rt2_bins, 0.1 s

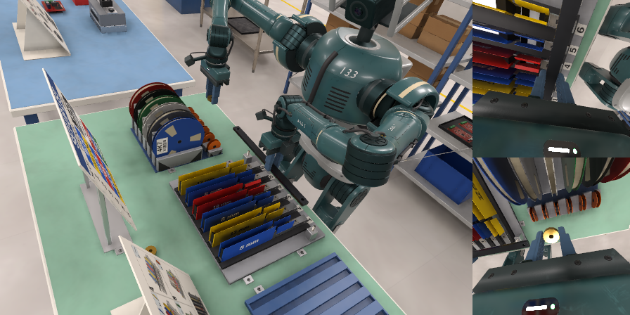R 339 -255 178, 1 1 -100, -1 -100 -1, 29. L 286 44 111, 1 0 -100, -100 0 -1, 21. Base. Camera 854 571 783, -47 -59 -66, -84 52 14

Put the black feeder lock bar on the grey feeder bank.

0 128 128 128 128 128 128 255 128 128 128 128 128 128 255 125 138 128
